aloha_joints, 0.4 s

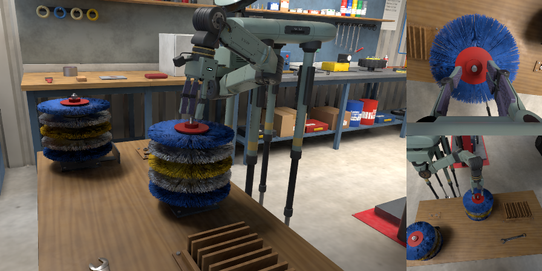R joints -104 107 70 76 76 103 7, 508 507 292, 17 5 -98, 26 -97 0, 52. Torso joints 611. Base. Camera 773 1347 502, -32 -90 -31, -95 32 4
[-1.815, 1.869, 1.222, 1.323, 1.323, 1.795, 0.127, 0.43, 0.611, 0.000, 0.000, 0.000]

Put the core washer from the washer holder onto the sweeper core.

[-1.808, 1.881, 1.217, 1.305, 1.318, 1.805, 0.132, 0.43, 0.611, 0.000, 0.000, 0.000]
